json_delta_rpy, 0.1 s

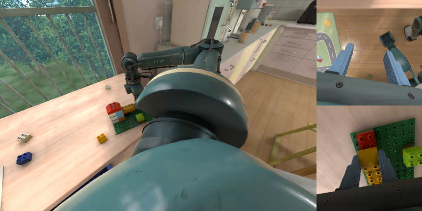R 289 -428 62, -1 0 -100, -74 67 1, 30. L 392 186 221, 0 0 -100, -66 -75 -1, 54. Base. Head -71 45. Camera 56 -77 441, 23 -67 -71, -95 -32 0

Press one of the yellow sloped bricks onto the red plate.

{"right": {"position": {"x": 1.7, "y": 2.1, "z": -1.5}, "grip": 0.00}}
